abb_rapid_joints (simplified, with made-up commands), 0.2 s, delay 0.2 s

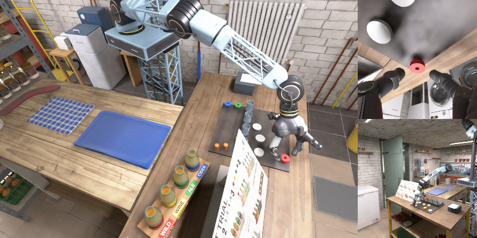R joints -79 77 24 42 -46 47 -41, 171 1023 60, 22 33 -92, -85 52 -1, 51, tips 0 -38 175, 30 125 157, 0 36 178, -30 123 159. Torso joints 648. Base. Camera 742 1009 776, -47 -48 -74, -65 76 -8
MoveAbsJ [-78.7,76.8,24.0,42.4,-46.2,47.3,-40.5], v10, fine, tool0;
g_MoveTo 51.1;
Set_thumb [0.0,-38.4,175.3];
Set_index [30.3,124.9,156.9];
Set_middle [0.0,36.0,177.9];
Set_ring [-30.3,122.7,158.8];
Set_torso [647.5];
Set_base [0.0,0.0,0.0];

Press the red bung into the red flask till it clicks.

MoveAbsJ [-78.3,78.2,25.1,42.2,-48.4,46.5,-39.4], v40, fine, tool0;
g_MoveTo 51.5;
Set_thumb [0.0,-38.6,175.3];
Set_index [30.3,124.2,156.8];
Set_middle [0.0,35.7,177.9];
Set_ring [-30.3,124.7,157.0];
Set_base [0.0,-0.1,0.0];
